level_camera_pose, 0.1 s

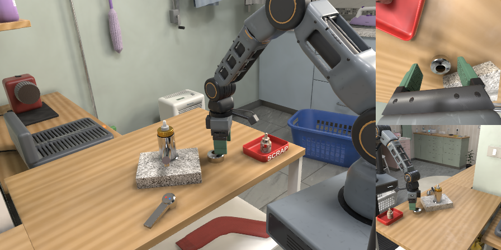R 72 487 903, 1 100 0, -24 0 -97, 77. Camera 546, -3 42 91, 100 8 0
R518622476501600500476500403077

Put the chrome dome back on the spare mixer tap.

hold
